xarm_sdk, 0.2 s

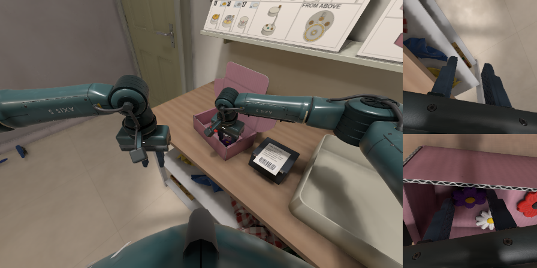R 541 -106 33, 16 -13 -98, 61 79 -1, 46. L 368 135 121, 0 2 -100, 1 100 2, 35. Base. Head 0 43. Camera 112 0 469, 73 0 -68, 0 -100 0
right.set_servo_cartesian([540.5, -106.5, 33.4, -179.6, 12.2, 142.5])
right.set_gripper_position(359)
left.set_servo_cartesian([368.3, 135.1, 121.4, 179.0, 0.2, 179.7])
left.set_gripper_position(273)
base.move(0.0, 0.0, 0.0)
head.move(-0.1, 43.0)

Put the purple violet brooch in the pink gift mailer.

right.set_servo_cartesian([540.5, -106.5, 26.4, -179.7, 12.3, 142.4])
right.set_gripper_position(337)
left.set_servo_cartesian([368.4, 135.2, 121.3, 179.0, 0.1, 179.7])
left.set_gripper_position(277)
base.move(0.1, -0.1, 0.0)
